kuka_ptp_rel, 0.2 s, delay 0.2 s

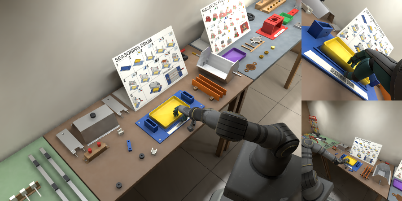R joints -49 54 -58 131 -11 -36 58, 506 -87 26, 32 -11 -94, 88 -34 34, 22, tips 13 21 104, 21 58 105, 6 55 105. Torso joints 519. Base. Camera 156 787 1116, 35 -60 -72, -87 -50 -1

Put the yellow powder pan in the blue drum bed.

PTP_REL {A1 -1.07, A2 -2.73, A3 -1.71, A4 0.97, A5 -1.78, A6 1.23, A7 -0.42}
GRIP(21.2)
